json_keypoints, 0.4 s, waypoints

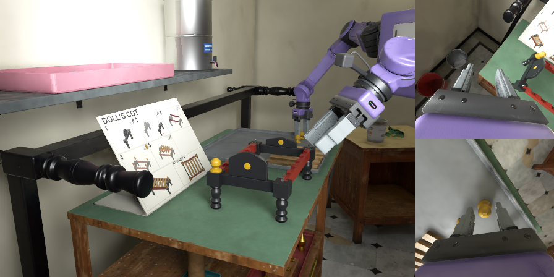R 103 -716 795, 0 0 -100, -92 -39 0, 48. L 542 258 1027, 70 -10 -71, -14 -99 0, 50. Base. Camera 877 875 1204, -18 -95 -25, -98 19 -1
{"right": {"points": [103.7, -716.4, 915.1, 134.8, -703.0, 795.0, 72.0, -729.7, 795.2]}, "left": {"points": [458.3, 269.8, 1112.4, 537.2, 223.2, 1027.4, 546.9, 292.8, 1027.3]}, "base": [0.0, 0.0, 0.000]}

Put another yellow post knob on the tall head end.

{"right": {"points": [103.7, -716.3, 910.7, 134.9, -703.2, 790.6, 72.1, -730.0, 790.8]}, "left": {"points": [458.4, 270.2, 1112.6, 537.3, 223.9, 1027.4, 547.0, 293.5, 1027.5]}, "base": [0.0, 0.0, -0.001]}
